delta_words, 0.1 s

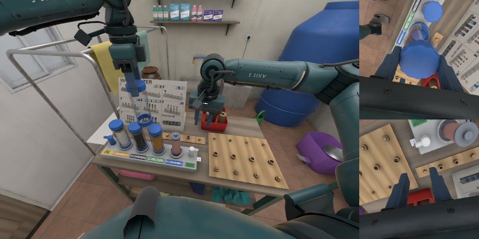R 88 323 339, -1 100 -1, -96 -1 28, 34. L -134 174 344, 0 100 0, -11 0 99, 57. Base. Head -13 42. Camera 561, 0 67 74, 100 0 0

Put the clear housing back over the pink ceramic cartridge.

R right 51 up 3 away 2 tipaway 0 L right 49 up 1 near 4 tipaway 0 close 10 B500500500
